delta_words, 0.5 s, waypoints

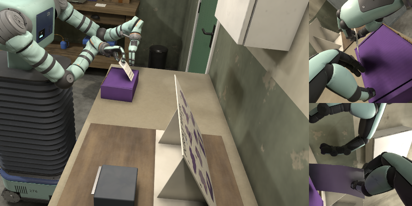R -110 495 1167, 47 53 -70, 71 -70 -5, 0, tips 14 35 104, 18 42 105, 3 43 104. L -70 528 1250, 0 100 -6, -6 6 100, 35, tips 13 -15 105, 17 -63 105, 4 -64 106. Base. Camera 657, 5 53 85, 99 -10 0

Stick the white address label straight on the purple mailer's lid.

R left 24 down 29 away 1 tipright 3t504518491i498488494m501494497 L left 2 down 9 near 38 tipaway 2 cw 3t500500499i500500500m500500500 B500500500
